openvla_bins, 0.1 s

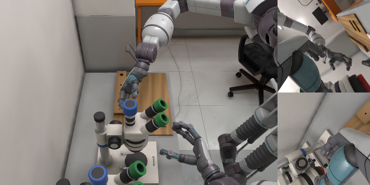R -38 36 1154, 2 68 -74, -52 64 57, 60, tips 22 18 153, 34 98 154, 9 99 154. L 121 174 1018, -90 -37 23, -43 63 -65, 106, tips 21 5 153, 33 -121 155, 9 -121 154. Base. Camera 1893, 0 -71 -70

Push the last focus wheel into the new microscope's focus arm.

129 127 129 128 128 128 129 128 128 128 128 128 128 128 128 128 144 126 131 128 128 128 228 128 128 128 128 128 128 128 128 128 128 128 128
